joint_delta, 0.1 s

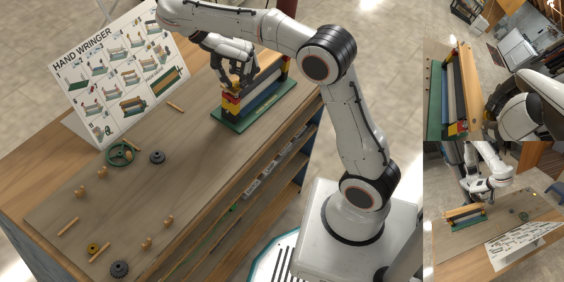R joints 16 24 80 -87 152 68, 466 -217 198, -20 11 -97, -88 -45 13, 19, tips 24 43 176, 34 84 178, 9 81 177, -14 61 80, -31 59 72. Torso joints 410. Camera 212 754 1172, 20 -59 -78, -94 -33 1

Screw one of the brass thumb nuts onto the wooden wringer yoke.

R513510485494541509485t500513497i498491497m499492496r500500500l501500500
